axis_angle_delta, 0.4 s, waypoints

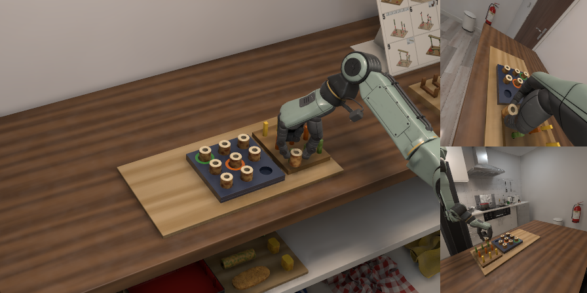R 504 120 78, 0 0 -100, 54 84 0, 12, tips 19 33 149, 21 76 150, 8 53 85, -13 49 76. Camera -551 975 1174, 66 -41 -63, -50 -87 3

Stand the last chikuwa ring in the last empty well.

position: 2.1 6.0 -0.2; rotation: 0.01 -0.01 -1.00 12.1; gripper: 0.0; thumb: 0.0 0.6 -0.1; index: 0.1 -0.6 -0.1; middle: 0.0 0.0 -0.4; ring: 0.0 0.1 -0.3
